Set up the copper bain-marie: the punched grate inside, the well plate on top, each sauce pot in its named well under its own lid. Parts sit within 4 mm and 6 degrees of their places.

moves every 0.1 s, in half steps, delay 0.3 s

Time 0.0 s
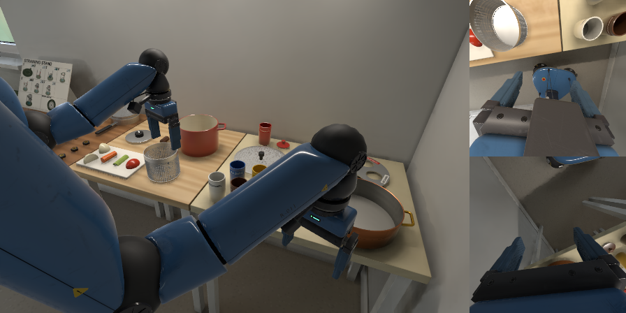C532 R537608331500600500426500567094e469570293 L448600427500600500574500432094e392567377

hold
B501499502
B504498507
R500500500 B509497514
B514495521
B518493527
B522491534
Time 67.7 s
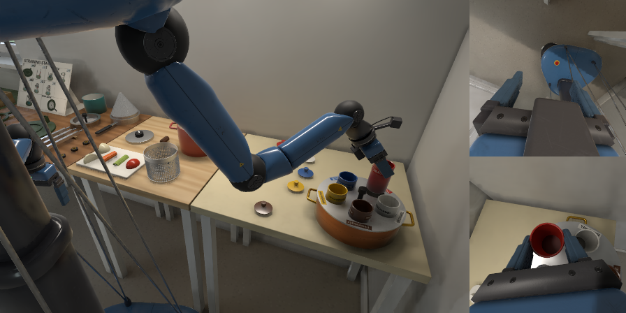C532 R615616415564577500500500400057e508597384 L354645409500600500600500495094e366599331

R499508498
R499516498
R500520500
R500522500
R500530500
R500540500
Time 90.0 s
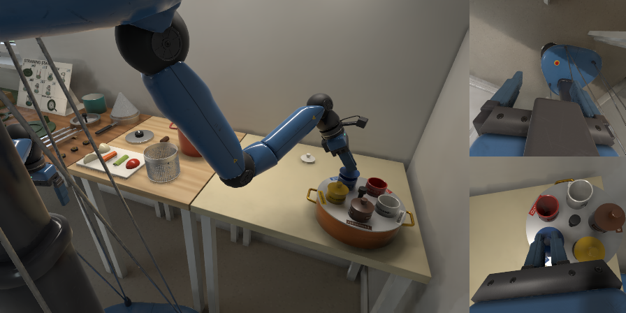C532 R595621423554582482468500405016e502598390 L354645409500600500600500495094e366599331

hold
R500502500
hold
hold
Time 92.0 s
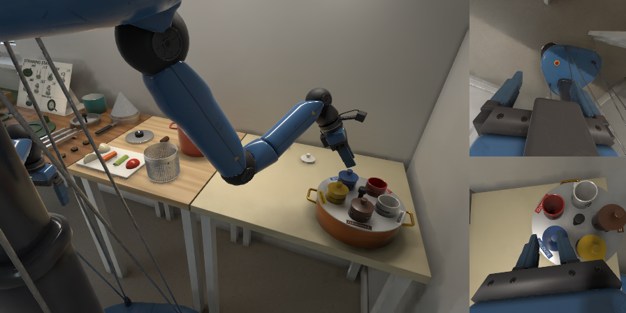C532 R594617429555582486474500403035e502598391 L354645409500600500600500495094e366599331

R484530596502464499500
R485532593502464499500
R484536591500464500500
R483538594500464500500
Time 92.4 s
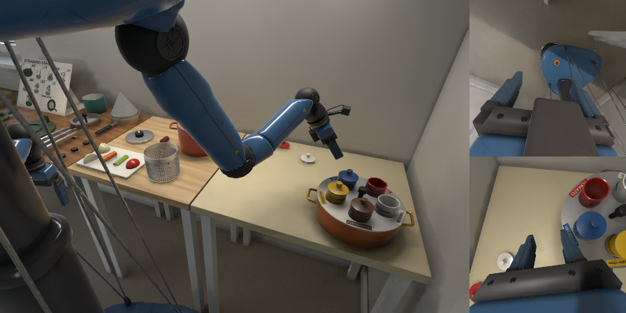C532 R591622450557582500500500400048e502596397 L354645409500600500600500495094e366599331

R482540597502464499500
R481544599503466501500
R483544594503470501500
R485544584502472499500
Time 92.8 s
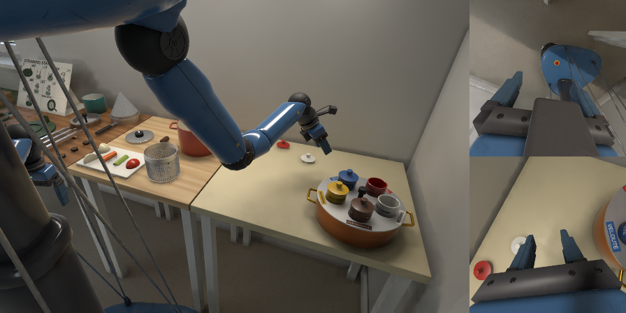C532 R586631473555582517530500405048e502593404 L354645409500600500600500495094e366599331

R488538560500480500500
R491528536500488500500
R497514515
hold
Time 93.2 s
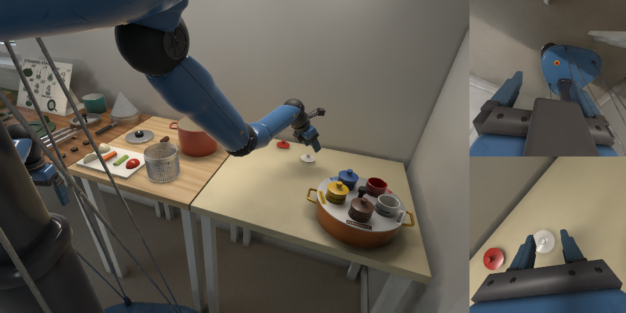C532 R583640490550582527547500412048e504588411 L354645409500600500600500495094e366599331

hold
R500508500
R500518500503500501500
R500528500
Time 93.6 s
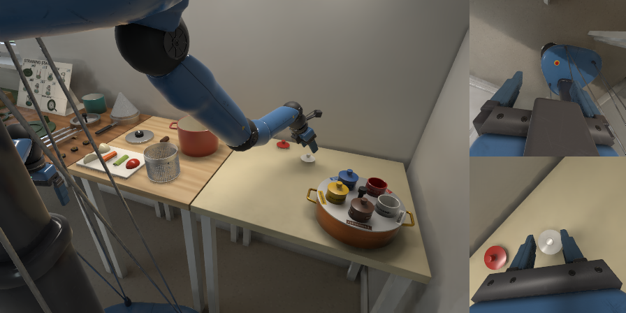C532 R582643493550582528550500413048e505585414 L354645409500600500600500495094e366599331

R502536499500500500460
R502530499
R500520500
R500510500
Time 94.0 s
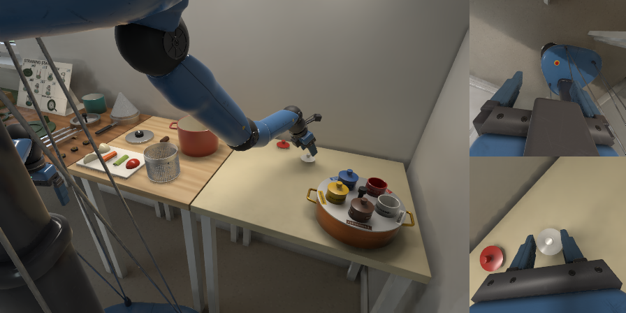C532 R582648493549582529550501413048e505585414 L354645409500600500600500495094e366599331

R497504499
hold
hold
R500500500
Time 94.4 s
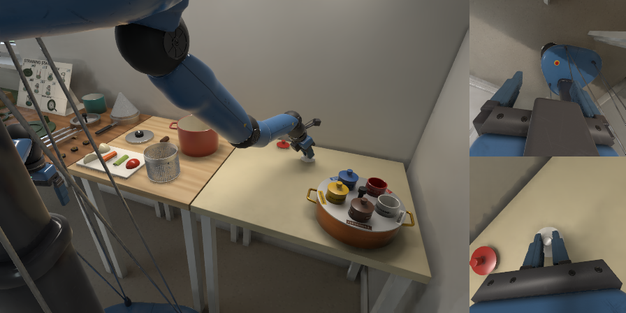C532 R583652493549582529550501413017e506584415 L354645409500600500600500495094e366599331

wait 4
R503502501
hold
R500502500
hold
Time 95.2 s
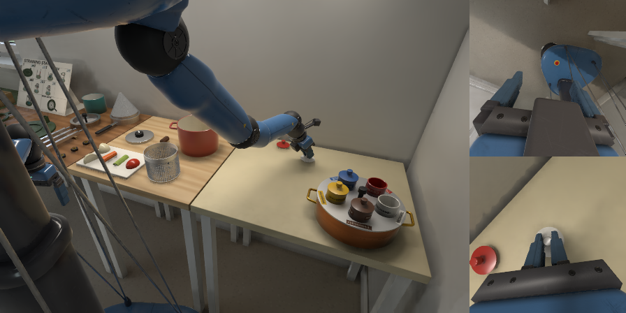C532 R582652493549582529550501413016e506584415 L354645409500600500600500495094e366599331

hold
R500488500
R505470497
R523450488500504500500
R539438476500508500500
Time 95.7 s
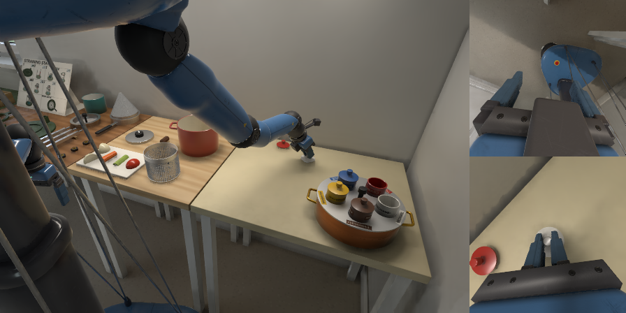C532 R582651493549582529550501413016e506584415 L354645409500600500600500495094e366599331

R558436459500510500500
R570444444500514500500
R574450433500516500500
R569456424500516500500
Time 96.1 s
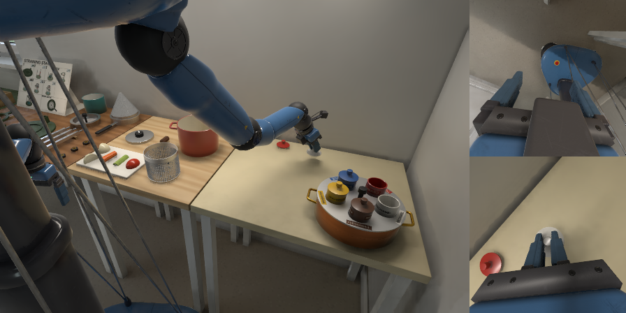C532 R590639488551582527545501411016e508584412 L354645409500600500600500495094e366599331

R563460416500516500500
R555464409499518498500
R546468405499520498500
R539470401500520500500
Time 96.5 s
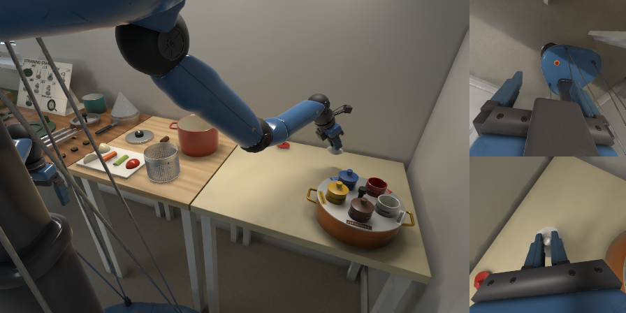C532 R604630474553582521536501407016e513583409 L354645409500600500600500495094e366599331

R535472397500518500500
R527476394500518500500
R520478393500520500500
R512480391498520501500
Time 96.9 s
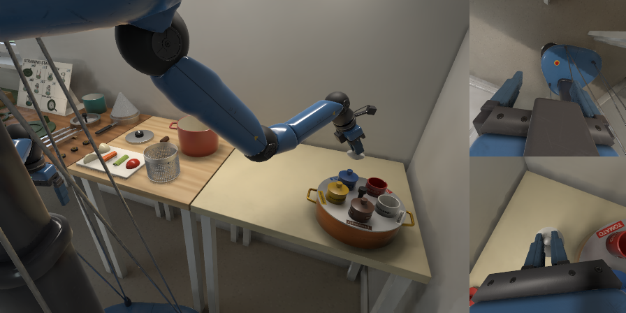C532 R614623453556582514522501402016e517586401 L354645409500600500600500495094e366599331

R504482390498518501500
R499486388499516498500
R493490389499518498500
R487494392500518500500
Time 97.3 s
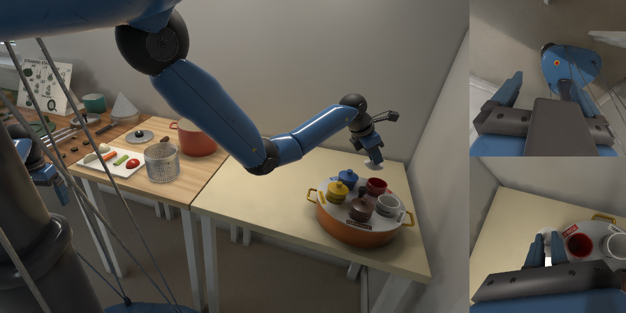C532 R618618429557582506508501400016e516590391 L354645409500600500600500495094e366599331

R483500401500516500500
R481508415498512501500
R483514441498508501500
R490518467500506500500
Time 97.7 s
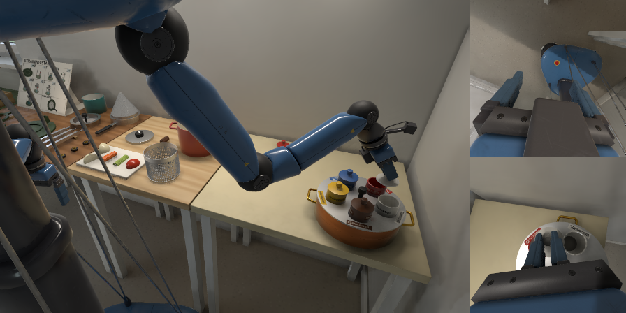C532 R616617402558582498494502400016e511596380 L354645409500600500600500495094e366599331

R495512487
hold
hold
R500506500498500501500
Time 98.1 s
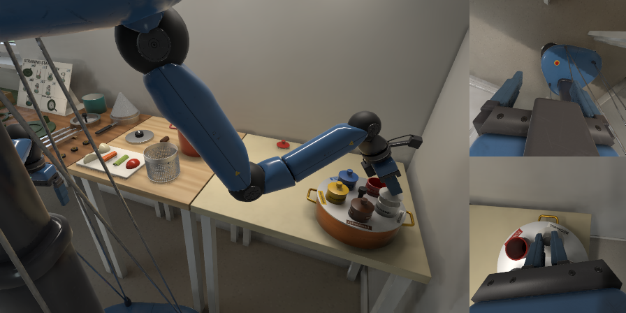C532 R614620394557582495489501401016e508599376 L354645409500600500600500495094e366599331

R500512500
R500514500
R500516500
R500516500
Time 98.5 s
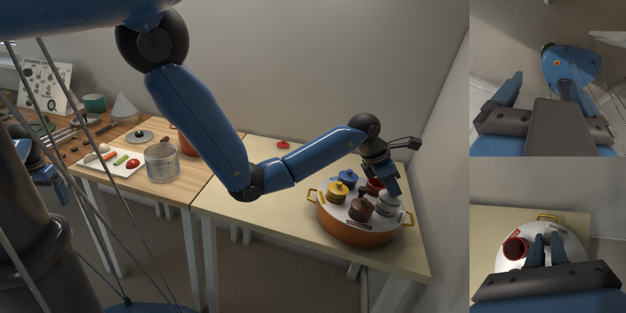C532 R614621393557582494489500401016e507599376 L354645409500600500600500495094e366599331

R500512500499500498519
R500506500
hold
hold
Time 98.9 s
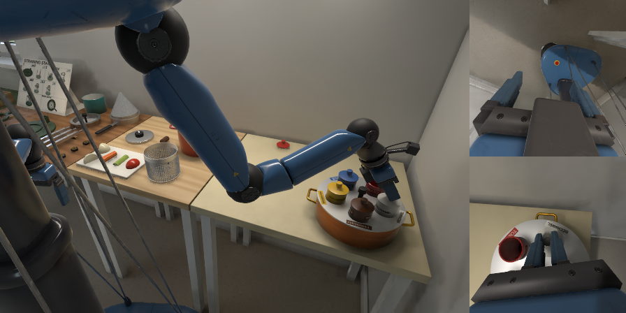C532 R614624393557582494489500401016e507599376 L354645409500600500600500495094e366599331

hold
hold
R500484500
R498466505
R490454528500496500500
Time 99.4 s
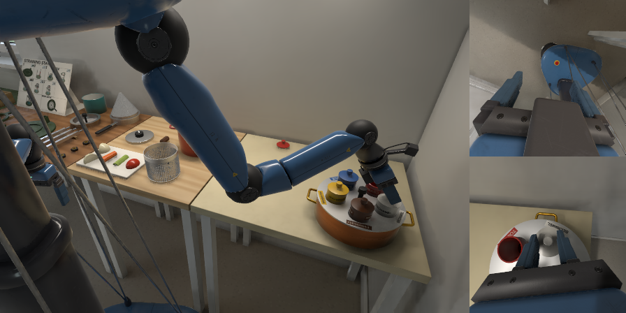C532 R614625394557582494489500401035e506599376 L354645409500600500600500495094e366599331

R481452550500490500500
R471468575499484498500
R464488592498482496513
R460500601500480496500
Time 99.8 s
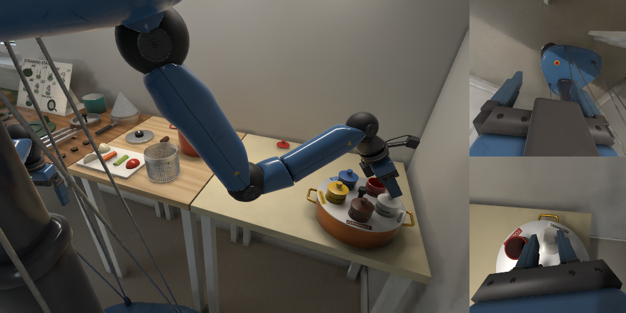C532 R613619396558582495491500400035e507599377 L354645409500600500600500495094e366599331

R461504603501480497500
R462510601501480497500
R462512601501478497500
R462512601503478496500
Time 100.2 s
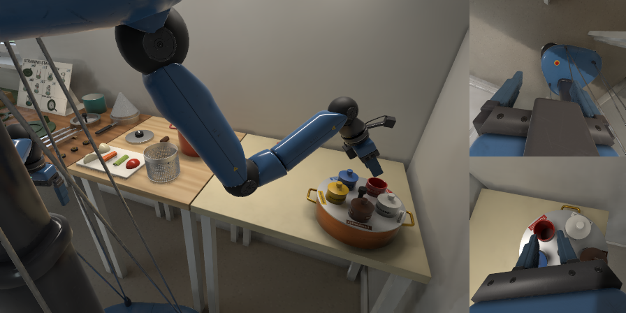C532 R604615418560580503506500400037e503599384 L354645409500600500600500495094e366599331

R462514601503478496500
R460516601502478495500
R460514601502476495500
R461516599501476497500
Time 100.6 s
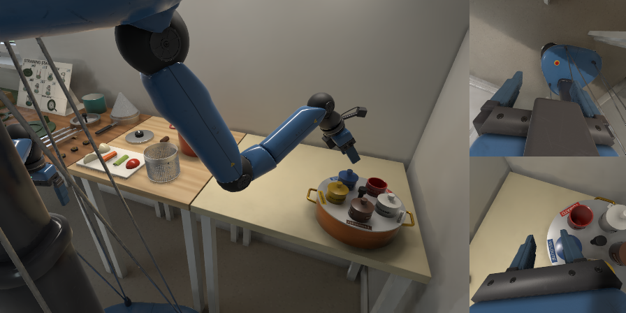C532 R595617440561578513522500402048e499600389 L354645409500600500600500495094e366599331

R461516599501478497500
R460516601503478496500
R459516600503478496500
R461516599503478496500
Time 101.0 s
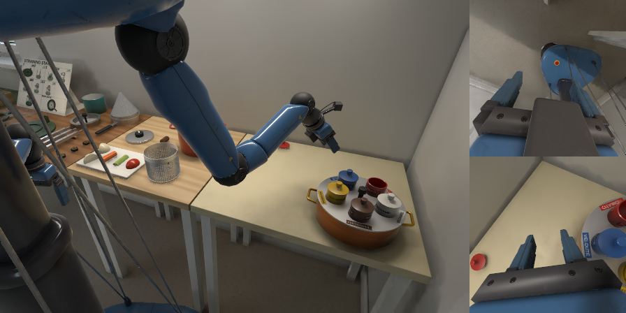C532 R586621462560577524538499408048e497599395 L354645409500600500600500495094e366599331

R461516599504478498500
R459518600504478498500
R459520600503480496500
R461520599503480496500
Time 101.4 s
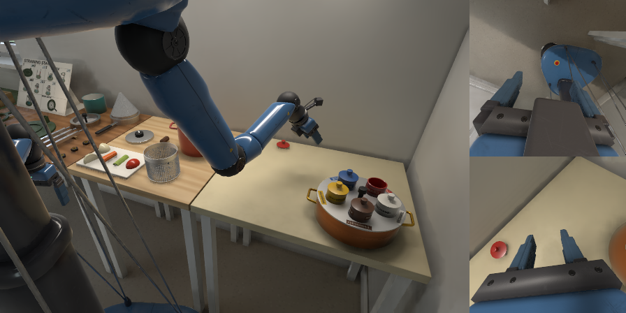C532 R577625484557575535553499415048e496596403 L354645409500600500600500495094e366599331

R460520597504480498500
R461520592504482498500
R466520583504484498500
R474518563502486499500
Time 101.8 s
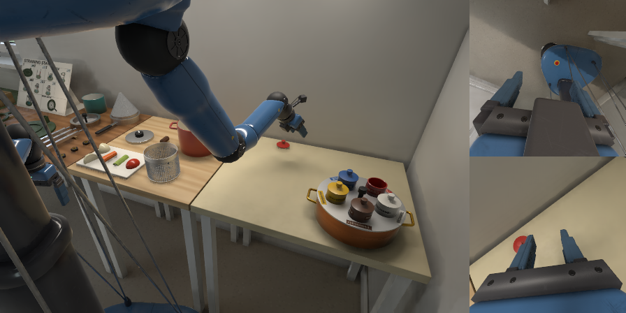C532 R569629504553573543564499423048e496591411 L354645409500600500600500495094e366599331

R484516539502490499500
R494508519
hold
hold
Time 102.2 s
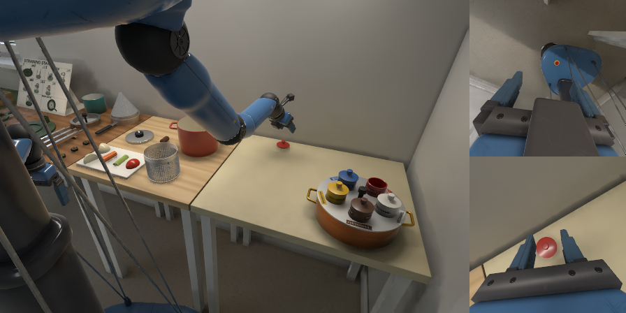C532 R562634522548572551573500431048e497584421 L354645409500600500600500495094e366599331

hold
hold
R500502500
R500510500e500510500 L500510500e500510500
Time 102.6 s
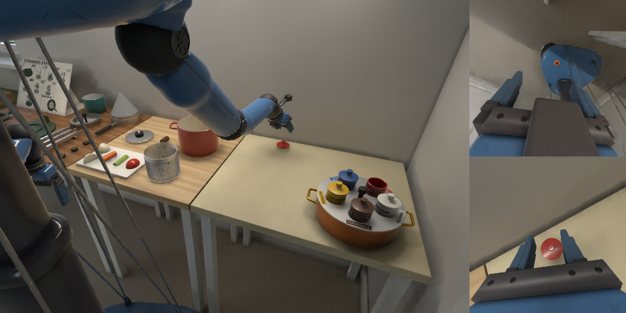C532 R561635524547571552574500433048e497582423 L354645409500600500600500495094e366599331

R500524500e500526500 L500526500e500526500
R499534498e500538500 L500534500e500536500
R500532500e500536500 L500532500e500536500
R500520500e500522500 L500520500e500522500
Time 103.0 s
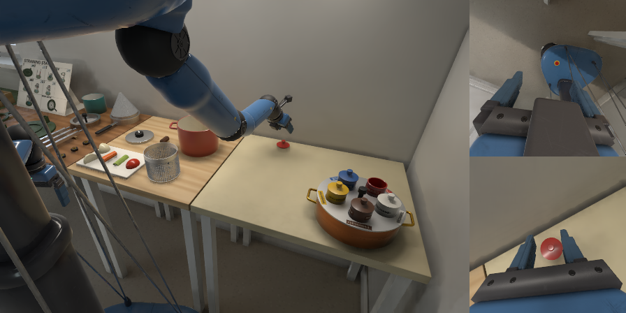C532 R561637524547571552574500433048e497583423 L354647409500600500600500495094e366600331

hold
hold
R496508497
R496518497
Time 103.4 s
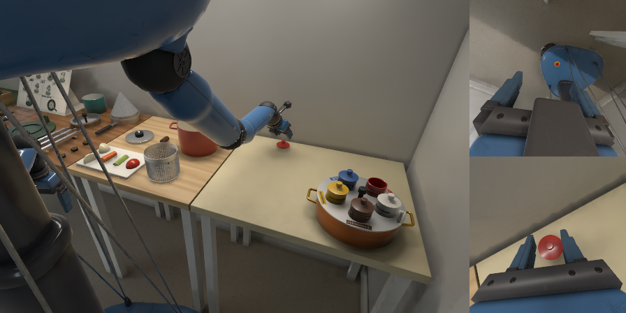C532 R561642524547571552574500433048e497590423 L354653409500600500600500495094e366607331

R497530499
R498534501502500499460
R498530501
R500522500500500500500
